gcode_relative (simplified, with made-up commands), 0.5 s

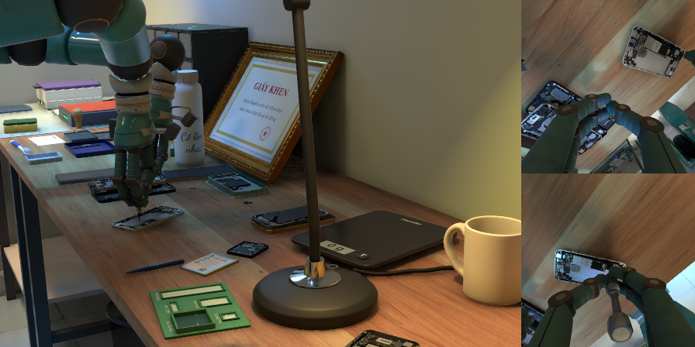R 507 -101 56, 1 0 -100, -71 -70 -1, 4, tips 0 -10 145, 12 9 146, -12 13 146. L 562 49 56, -29 -12 -95, -70 -65 29, 0, tips 0 6 145, 12 -4 146, -12 -3 146. Base. Camera 172 -1256 391, 43 87 -25, 90 -45 -2

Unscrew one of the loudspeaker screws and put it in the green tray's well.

T1 G91 G1 X0.1 Y0.2 Z-3.6 A0.0 B0.0 C0.0 S0.0
